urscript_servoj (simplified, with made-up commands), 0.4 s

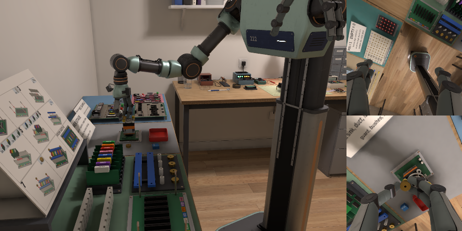R joints 33 16 68 14 -102 141, 578 -363 111, 0 0 -100, -84 -54 0, 14, tips 0 -16 146, 12 15 147, -12 16 146. L joints -2 146 113 -36 69 -77, 411 362 495, 0 0 -100, 0 -100 0, 126, tips 0 75 145, 12 -74 147, -12 -74 147. Torso joints 806. Base. Camera 948 782 526, -45 -83 -33, -88 48 0
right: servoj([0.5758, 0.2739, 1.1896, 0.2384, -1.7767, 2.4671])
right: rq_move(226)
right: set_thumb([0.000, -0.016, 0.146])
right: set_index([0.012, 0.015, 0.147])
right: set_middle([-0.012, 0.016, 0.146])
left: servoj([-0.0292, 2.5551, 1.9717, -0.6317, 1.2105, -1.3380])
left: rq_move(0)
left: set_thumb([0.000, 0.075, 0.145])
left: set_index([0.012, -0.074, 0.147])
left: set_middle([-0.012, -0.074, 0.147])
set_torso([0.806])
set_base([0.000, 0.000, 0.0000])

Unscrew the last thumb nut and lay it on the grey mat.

right: servoj([0.5669, 0.2753, 1.2056, 0.2398, -1.7822, 1.5597])
right: rq_move(255)
right: set_thumb([0.000, -0.003, 0.141])
right: set_index([0.012, 0.007, 0.144])
right: set_middle([-0.012, 0.008, 0.143])
left: servoj([-0.0276, 2.5552, 1.9731, -0.6318, 1.2106, -1.3372])
set_base([0.000, 0.000, 0.0001])
